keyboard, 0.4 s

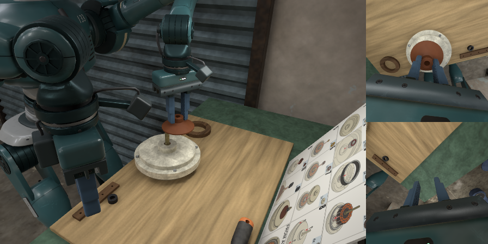R -135 278 278, -1 100 0, 50 0 -87, 34. L -12 315 588, 0 100 0, -87 0 -50, 27. Base. Camera 1318, 0 49 87, 100 0 0

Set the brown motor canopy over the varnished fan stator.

L> a23 w16 x26
